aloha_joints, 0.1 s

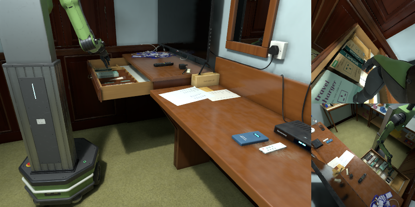R joints -5 17 91 -48 -3, 463 -318 799, 3 -32 -95, 100 7 1, 78, tips 15 1 125, 24 94 126, 6 94 125, -10 40 66. Torso joints 817. Base. Camera -1356 -580 1226, 92 -7 -39, -8 -100 0
[-0.079, 0.299, 1.586, -0.840, -0.047, 0.81, 0.015, 0.001, 0.125, 0.024, 0.094, 0.126, 0.006, 0.094, 0.125, -0.010, 0.040, 0.066, 0.817, 0.000, 0.000, 0.000]

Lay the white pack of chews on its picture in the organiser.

[0.080, 0.326, 1.435, -0.885, 0.137, 0.72, 0.015, 0.005, 0.124, 0.024, 0.089, 0.125, 0.006, 0.087, 0.125, -0.010, 0.040, 0.066, 0.817, 0.000, 0.000, 0.000]
